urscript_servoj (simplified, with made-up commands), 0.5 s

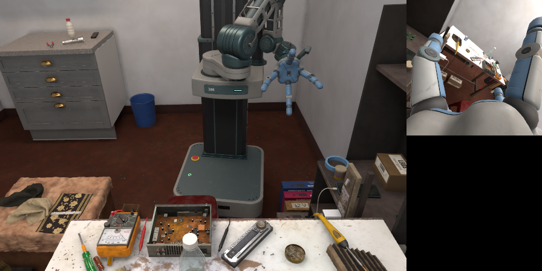R joints -33 -112 45 140 69 50 -156, 311 288 221, 99 5 -16, 4 -100 -7, 160, tips 0 -93 158, 123 0 139, 0 93 158, -123 0 139. Torso joints 488. Camera 1348 179 652, -83 -17 -52, -17 98 -4
servoj([-0.5728, -1.9610, 0.7921, 2.4420, 1.2058, 0.8721, -2.7288])
rq_move(0)
set_thumb([0.000, -0.093, 0.158])
set_index([0.123, 0.000, 0.139])
set_middle([0.000, 0.093, 0.158])
set_ring([-0.123, 0.000, 0.139])
set_torso([0.488])

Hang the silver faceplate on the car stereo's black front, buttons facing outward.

servoj([-0.4452, -1.9718, 0.7721, 2.4177, 1.1964, 0.7931, -2.5225])
rq_move(55)
set_thumb([0.000, -0.070, 0.158])
set_index([0.124, 0.000, 0.138])
set_middle([0.000, 0.072, 0.158])
set_ring([-0.124, 0.000, 0.138])
